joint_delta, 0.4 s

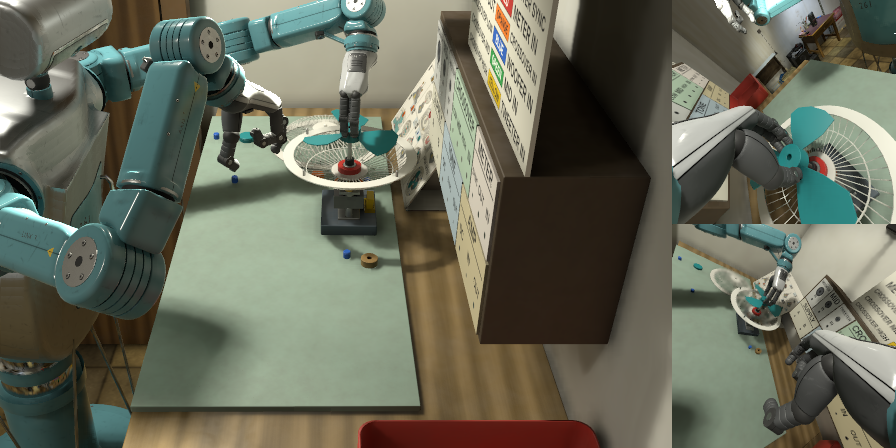R joints 113 44 -50 107 98 -98 23, 468 -164 1145, 0 0 -100, 71 71 0, 40, tips 15 9 115, 15 84 117, 6 44 74. L joints 108 29 -67 50 112 -99 -65, 612 205 1018, 0 1 -100, 7 100 1, 33, tips 14 -21 124, 24 -69 125, 6 -69 125. Torso joints 192. Base. Camera 573 -1144 1671, 1 84 -54, 100 -1 1

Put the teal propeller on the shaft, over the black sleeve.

R500500500500500500500499t500500500m500500500 L484510503521497515505485t501486497i499507498m500505498 B500500500
